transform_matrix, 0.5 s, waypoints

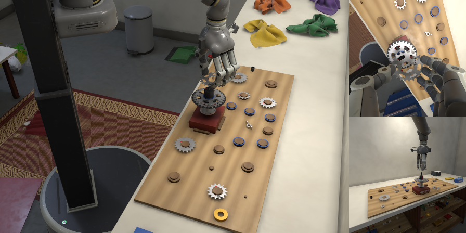R 438 -285 232, 1 -1 -100, 37 -93 1, 64, tips 0 -42 176, 30 39 178, 0 45 178, -30 36 178. Base. Camera 22 -1267 924, 21 74 -64, 96 -28 -1
matrix: 0.928 0.374 0.011 0.438 0.374 -0.928 -0.009 -0.285 0.007 0.012 -1.000 0.232; gripper: 0.064; thumb: 0.000 -0.042 0.176; index: 0.030 0.039 0.178; middle: 0.000 0.045 0.178; ring: -0.030 0.036 0.178
base: 0.000 0.000 0.000

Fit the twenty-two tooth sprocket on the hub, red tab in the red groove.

matrix: 0.937 0.349 0.000 0.434 0.349 -0.937 0.000 -0.266 0.001 0.000 -1.000 0.188; gripper: 0.049; thumb: 0.000 -0.031 0.173; index: 0.030 0.032 0.177; middle: 0.000 0.040 0.177; ring: -0.030 0.031 0.177
